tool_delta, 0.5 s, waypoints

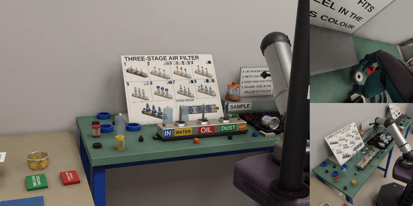R 654 384 1605, 18 98 -9, 45 0 89, 38, tips 15 20 124, 24 74 125, 6 73 125, -10 40 67, -22 39 60. Base. Camera 409, 0 23 97, 100 -2 0

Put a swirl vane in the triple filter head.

R501500502501500503490t500505500i500495500m500495500r500500500l501500499
